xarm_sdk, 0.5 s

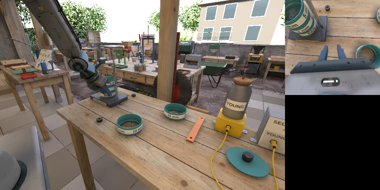R 488 272 140, 53 20 -82, 34 -94 -1, 30. Base. Camera 220 -355 408, 58 71 -40, 77 -64 -1
arm.set_servo_cartesian([487.9, 271.5, 139.9, -179.1, -34.5, 19.1])
arm.set_gripper_position(235)
base.move(0.0, 0.0, 0.0)

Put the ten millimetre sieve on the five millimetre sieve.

arm.set_servo_cartesian([470.2, 161.5, 104.7, -179.8, -32.9, 3.2])
base.move(-0.1, 0.0, 0.0)
